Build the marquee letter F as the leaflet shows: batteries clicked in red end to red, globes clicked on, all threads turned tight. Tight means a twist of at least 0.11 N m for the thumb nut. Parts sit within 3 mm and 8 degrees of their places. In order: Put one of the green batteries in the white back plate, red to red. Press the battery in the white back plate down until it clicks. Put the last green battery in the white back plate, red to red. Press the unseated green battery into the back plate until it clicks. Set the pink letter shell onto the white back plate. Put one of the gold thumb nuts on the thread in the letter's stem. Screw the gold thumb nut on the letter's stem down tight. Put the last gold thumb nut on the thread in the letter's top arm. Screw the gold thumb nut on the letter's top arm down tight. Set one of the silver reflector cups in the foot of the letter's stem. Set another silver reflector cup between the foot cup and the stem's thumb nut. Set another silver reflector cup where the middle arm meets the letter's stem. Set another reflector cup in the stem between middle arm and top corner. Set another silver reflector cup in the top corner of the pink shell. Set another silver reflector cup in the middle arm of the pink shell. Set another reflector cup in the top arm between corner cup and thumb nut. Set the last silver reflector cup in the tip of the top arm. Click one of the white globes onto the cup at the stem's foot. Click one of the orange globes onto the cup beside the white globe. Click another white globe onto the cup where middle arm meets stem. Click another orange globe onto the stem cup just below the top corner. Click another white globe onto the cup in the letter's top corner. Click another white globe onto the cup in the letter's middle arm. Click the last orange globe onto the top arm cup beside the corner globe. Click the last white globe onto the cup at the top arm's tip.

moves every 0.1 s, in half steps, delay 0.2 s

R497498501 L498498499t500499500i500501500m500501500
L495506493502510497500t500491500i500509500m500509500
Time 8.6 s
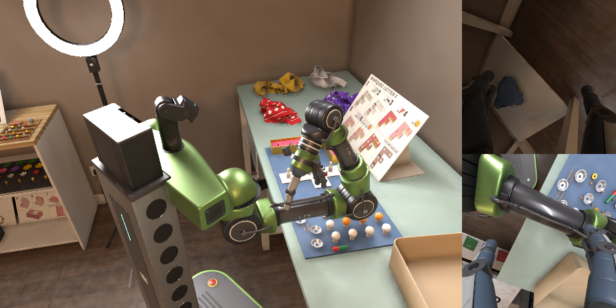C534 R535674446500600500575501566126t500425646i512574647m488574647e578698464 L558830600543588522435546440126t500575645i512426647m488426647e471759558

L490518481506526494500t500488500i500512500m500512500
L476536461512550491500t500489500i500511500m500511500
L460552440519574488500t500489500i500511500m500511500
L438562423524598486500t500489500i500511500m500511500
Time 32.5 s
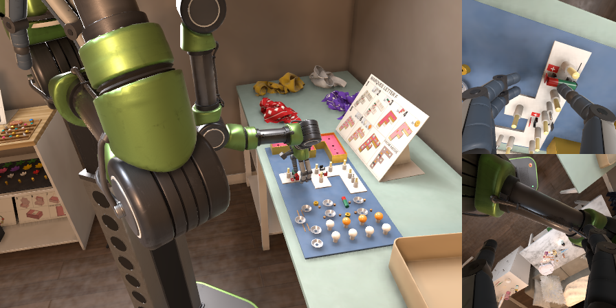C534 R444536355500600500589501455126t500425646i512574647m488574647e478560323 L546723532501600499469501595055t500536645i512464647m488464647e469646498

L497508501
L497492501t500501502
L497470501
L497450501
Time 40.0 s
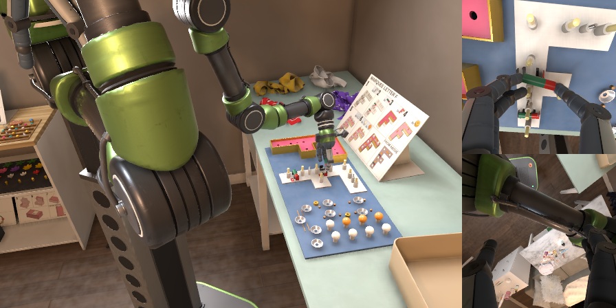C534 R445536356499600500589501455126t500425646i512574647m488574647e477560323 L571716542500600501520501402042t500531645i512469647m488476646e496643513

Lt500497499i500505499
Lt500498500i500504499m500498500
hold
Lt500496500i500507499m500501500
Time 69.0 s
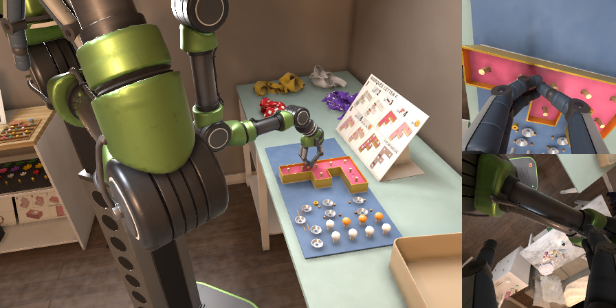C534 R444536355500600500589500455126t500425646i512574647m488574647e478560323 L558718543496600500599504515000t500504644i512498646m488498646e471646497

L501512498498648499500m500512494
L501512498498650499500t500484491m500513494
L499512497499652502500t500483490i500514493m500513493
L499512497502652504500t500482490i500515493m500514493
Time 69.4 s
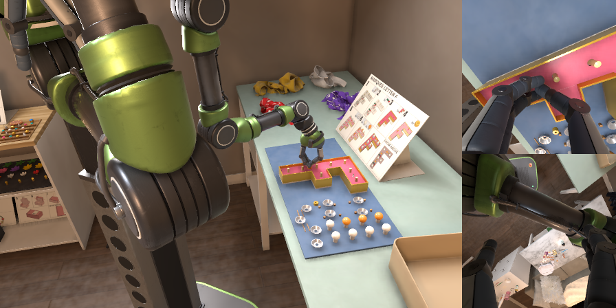C534 R444536355500600500589501455126t500425646i512574647m488574647e478560323 L557718543496600504583506444000t500503642i512499644m488500644e478646502

L498512499507652504500t500482489i500515492m500514492
L497514498514652503500t500481489i500516492m500515492
L497514498521652500500t500481488
L495514497524652495500t500480488i500516492m500515492
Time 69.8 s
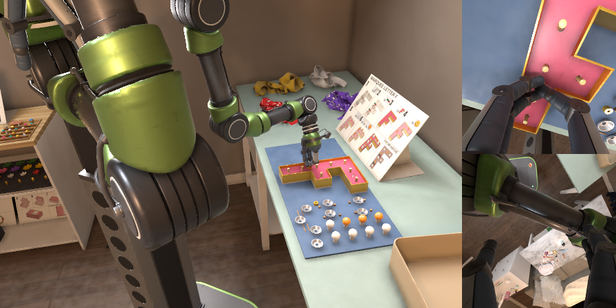C534 R444536355500600500589501455126t500425646i512574647m488574647e478560323 L557718543500600510514510401000t500502642i512500644m488501644e486645507

L494514499524652491500t500479487i500517491m500516491
L495514501515652490500
L495512504507652495500t500480488i500515492m500514492
L495512504500652509500t500480487i500515491m500514492
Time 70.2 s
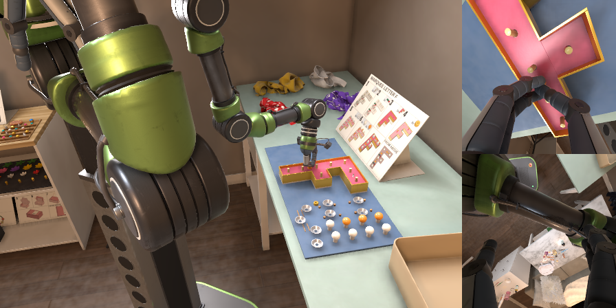C534 R444536355500600500589501455126t500425646i512574647m488574647e478560323 L557718543516597518438524425000t500502642i512501644m488502643e485646505

L497512505498650520500i500516491
L499512506499650530500t500479486m500515492
L500510504504650532500
L500510504509650528500
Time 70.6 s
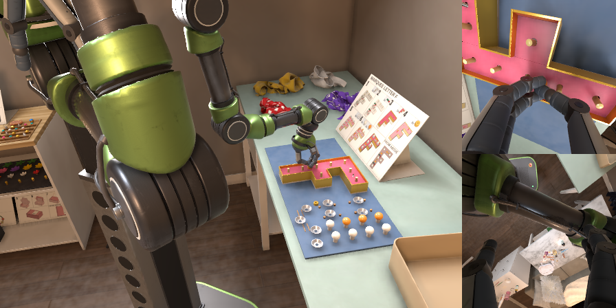C534 R444536355500600500589501455126t500425646i512574647m488574647e478560323 L557719543522597502403522496000t500501642i512502643m488503643e487645505

L499510506510650522500
L499510506511652513500
L499510506509652508500t500480487
L498510503507652504500
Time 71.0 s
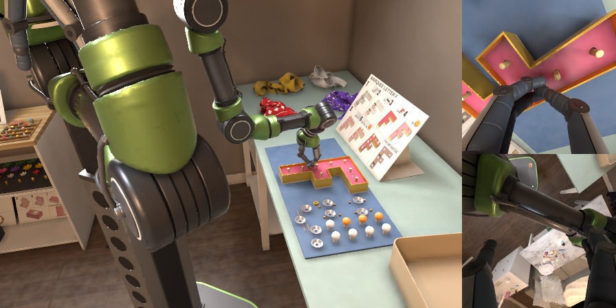C534 R445536355499600500589501455126t500425646i512574647m488574647e477560323 L558719543506600495430508571000t500501641i512502643m488503643e486645503

L498510503505650503500
L500510504504648500500
L500510504503646499500
L500510504501636498500
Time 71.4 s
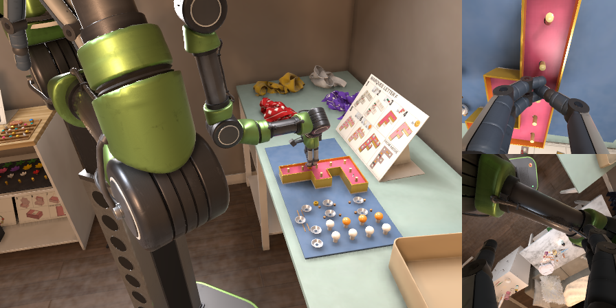C534 R444536355500600500589501455126t500425646i512574647m488574647e478560323 L558719543500600495506505600000t500500641i512502643m488503644e476646500

L500508504501620498500
L501500505502586497500
L501490505501550498500
L501488505501522498500
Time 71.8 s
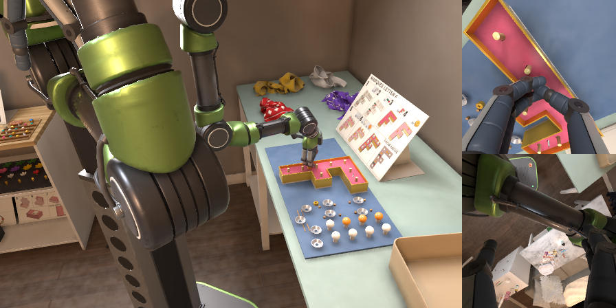C534 R444536355500600500589501455126t500425646i512574647m488574647e478560323 L557719542496600496571505570000t500500641i512502643m488503644e470646497

L498488503
hold
hold
hold
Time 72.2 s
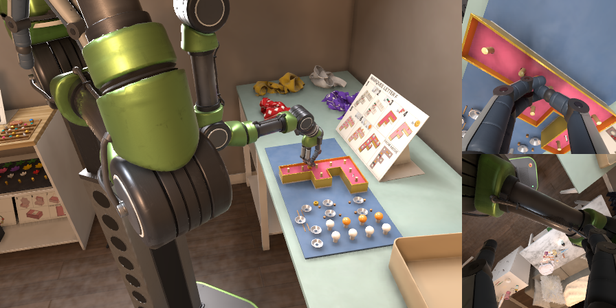C534 R445536356499600500589501455126t500425646i512574647m488574647e478560323 L558717543497600498580504559000t500500641i512501643m488503644e469646496

hold
L499500502500468500500t500482489i500515492m500514492
L499500502500434500500t500488493i500510495m500509495
L499500502500396500500t500494497i500505498m500504498
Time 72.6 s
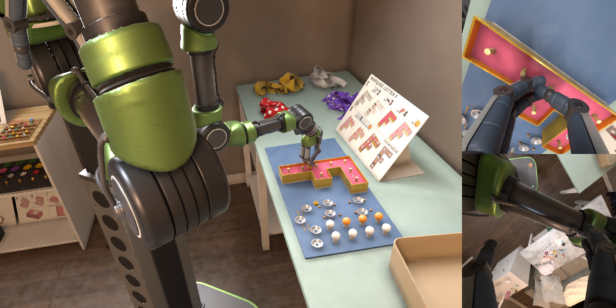C534 R445536356500600500589501455126t500425646i512574647m488574647e477560323 L558717543497600498580504560000t500500641i512501643m488503644e469646496

L498498503500372500500t500500499i500501500m500499500
L498498503502358501500t500505502i500496502m500495502
L500498504502352501500i500496502m500495502
L500498504500350500500t500504501i500496501
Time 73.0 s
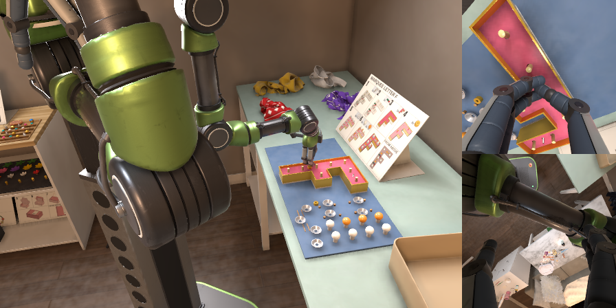C534 R445536356499600500589501455126t500425646i512574647m488574647e477560323 L557717543498600495536505593000t500503642i512500645m488501644e473646499

L498498503498350499500
L496500502495350497500t500504501m500496502
L495500501491352495500t500504501
L493500500488352489500i500496501m500495501
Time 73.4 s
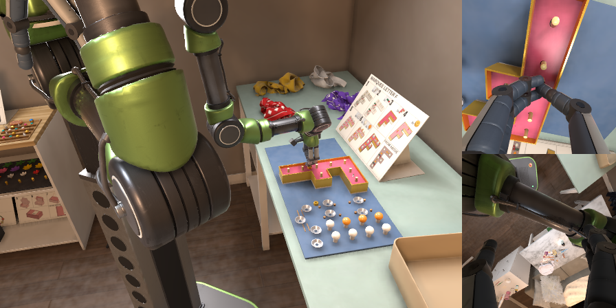C534 R445536356499600500589501455126t500425646i512574647m488574647e477560323 L557717543504600495455506589000t500504642i512499645m488500645e484646502

L494498499488352481500t500504501m500495501
L494500499492352474500i500496502m500495502
L495500497497352473500t500505501
L496500495499352481500m500496502
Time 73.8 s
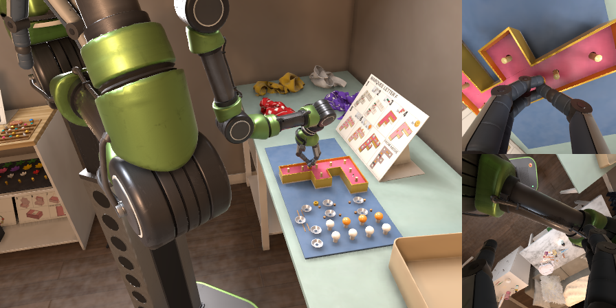C534 R445536356499600500589501455126t500425646i512574647m488574647e477560323 L557717543516599497405516527000t500504642i512497645m488499644e487645505

L498498496499352490500t500497499i500504499m500503499
L499498497494350503500t500484492i500513493m500512493
L501500498484350512500t500475485i500521488m500520488
L502500501476352514500t500480488i500517490m500517490
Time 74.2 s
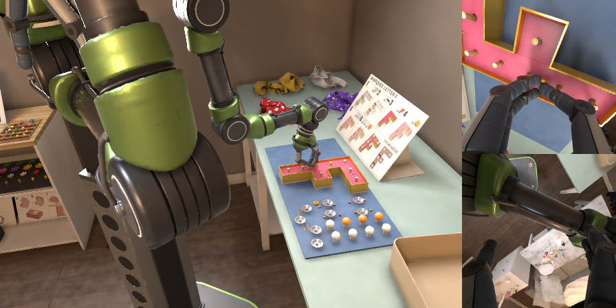C534 R445536356499600500589501455126t500425646i512574647m488574647e477560323 L557717543522597514418526449000t500507642i512497646m488496646e484646504

L501500503471352511500t500489494i500511494m500511495
L501498503474352506500t500496498i500505498m500505498
L499498502479352500500t500502501i500500501m500500501
L497498501486352497500t500507503i500496502m500496502
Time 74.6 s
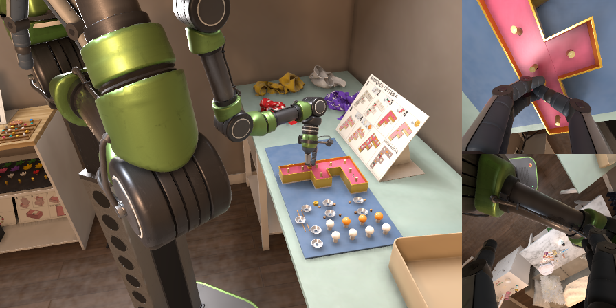C534 R445536356499600500589501455126t500425646i512574647m488574647e477560323 L558717543503599513483513402000t500501640i512500644m488499644e487645507

L500498500491352495500
L500498500496352495500i500497501
L500500500498352496500t500504502
L499500502500354496500
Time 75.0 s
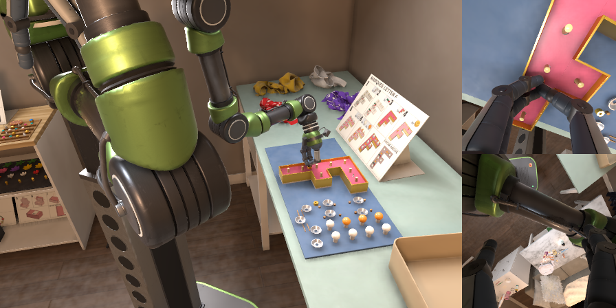C534 R445536356499600500589501455126t500425646i512574647m488574647e477560323 L558717543496600504561506421000t500505642i512497646m488496646e480646503

L499500502502356497500t500491496i500508496m500508496
L498498503502368497500t500480489i500516491m500517491
L501498503502384497500t500476485i500520488m500520488
L501498503502420497500t500483490i500514492m500514492
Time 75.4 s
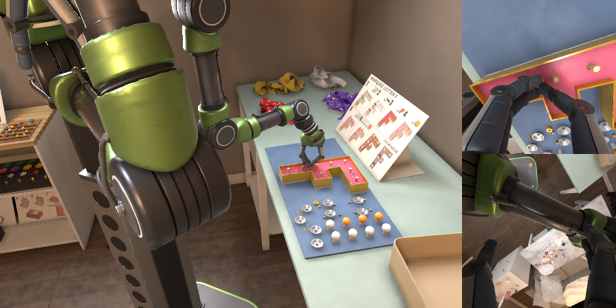C534 R445536356499600500589501455126t500425646i512574647m488574647e478560323 L557718543494600499599506491000t500505642i512498645m488498645e471646497

Lt500492496i500508496m500508496
L502500501503482499500t500498499i500503499m500503499
L499500502t500504502i500498501m500498501
Lt500507503i500496502m500496502
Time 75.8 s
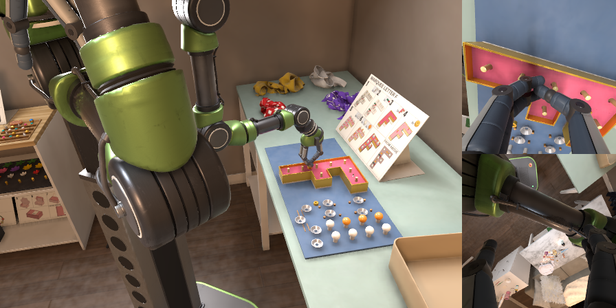C534 R445536356499600500589501455126t500425646i512574647m488574647e478560323 L558717543496600498595504532000t500501640i512500644m488500644e469646496

hold
hold
hold
L497508501t500491496i500507497m500507497
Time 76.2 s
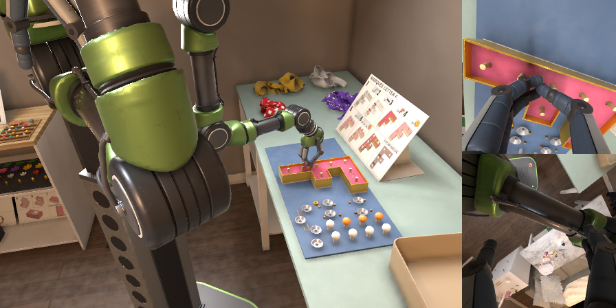C534 R445536356499600500589501455126t500425646i512574647m488574647e477560323 L558717543496600499594504535000t500507643i512496646m488496646e469646496

L497516501498508499500t500480489i500516491m500516491
L498518499498534499500t500476485i500520488m500520488
L498512499498566499500t500484490i500514492m500514492
L500510500500600500500t500493496i500508496m500509496
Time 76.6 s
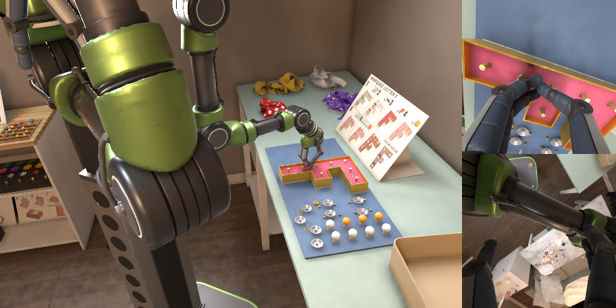C534 R445536356499600500589501455126t500425646i512574647m488574647e478560323 L558718543496600499594504533000t500502640i512499644m488499644e469646496

L500510500500624500500t500499500i500503500m500502500
L501510498498638499500t500505502i500498502m500497502
L501510498498646499500t500507503i500495503m500495503
L498510499497650501500m500495503
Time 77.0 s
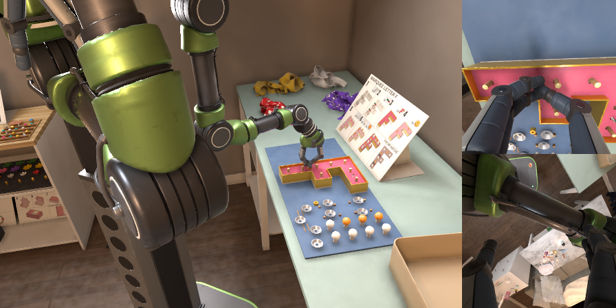C534 R445536355500600500589501455126t500425646i512574647m488574647e478560323 L557719543495600502598505480000t500502640i512499644m488500644e474646499

L498512499499650502500
L498512499502650504500m500495503
L497512498507650504500
L497512498514650503500t500504502m500494503
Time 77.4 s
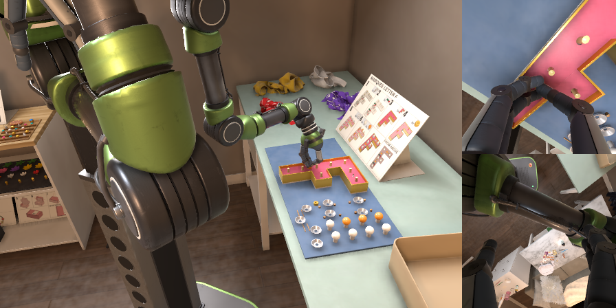C534 R444536355500600500589501455126t500425646i512574647m488574647e478560323 L557719542498600505552506415000t500505641i512498644m488500644e483646505

L497512498521650500500
L494512499525650496500
L493512500524650491500t500504501m500493503
L494512503517650491500t500504501
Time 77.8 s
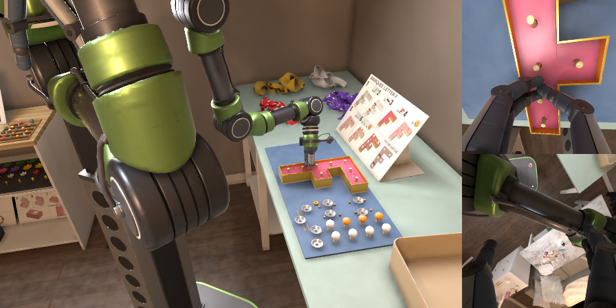C534 R445536355500600500589501455126t500425646i512574647m488574647e478560323 L557719542505599515472516405000t500506641i512499644m488500644e487645507

L497512505507650495500t500495497i500503499m500501500
L499512506500650507500t500484491i500511494m500509495
L500510507496650519500t500478487i500517490m500515491
L501510505500650528500t500480489
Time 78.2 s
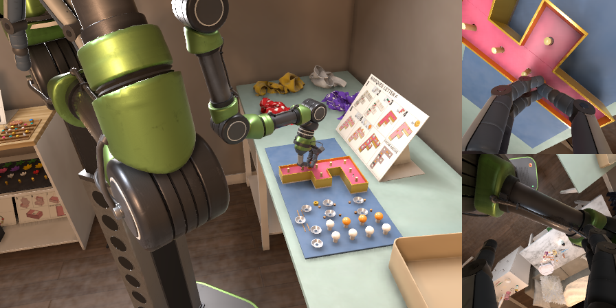C534 R444536355500600500589501455126t500425646i512574647m488574647e478560323 L557719543523597512413526458000t500505640i512499644m488501643e485646504

L500508504505650531500t500481490i500516492
L498508503510650527500t500509507i500494505m500493505
L498508503511650520500t500509506
L498508503511650513500t500506505i500495504m500494504
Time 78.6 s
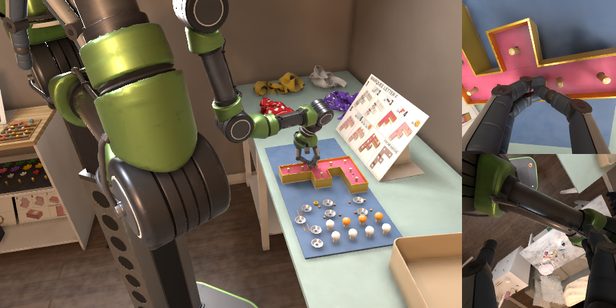C534 R445536355499600500589501455126t500425646i512574647m488574647e478560323 L558719543513599496408514537000t500501639i512501642m488502642e488645505

L501512503509652508500t500503503
L501512503507652504500t500502503
L501512503504650500500t500496498i500505498m500504498
L502512501503648499500t500486491i500513493m500512493
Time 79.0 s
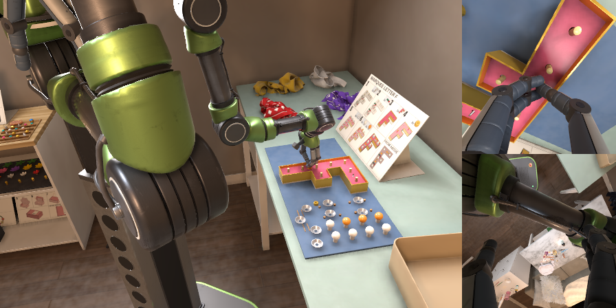C534 R444536355500600500589500455126t500425646i512574647m488574647e478560323 L557718543502600495466505594000t500504643i512499645m488500645e481646501

L502512501503646499500t500478485i500520489m500519489
L501510503502634497500t500480487
L501508505502620497500
L503500506502586497500i500517491m500516491
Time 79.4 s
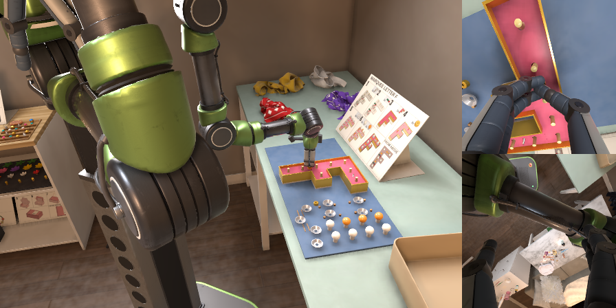C534 R444536355500600500589501455126t500425646i512574647m488574647e478560323 L557719542497600496545505589000t500500641i512501643m488502643e471646498

L503488506502548497500
L503486506501494498500
L498486503501448498500t500483489i500516491m500516491
L497492501500408500500t500489493i500511494m500511494
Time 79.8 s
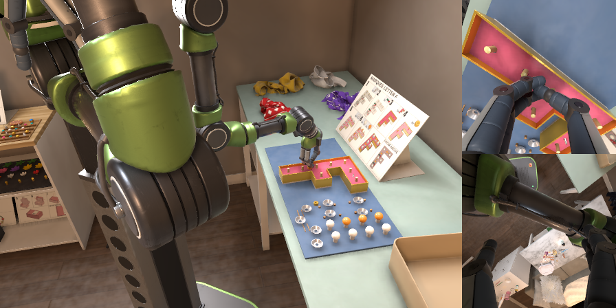C534 R445536356499600500589501455126t500425646i512574647m488574647e478560323 L558718543497600498580504560000t500500641i512501644m488502644e469646496

L496494502501382498500t500494497i500506497m500506497
L498496503501366498500t500501500i500501500m500501500
L500498504501356498500t500506503i500497502m500496502
L500500504500352500500t500506502i500496501m500496501
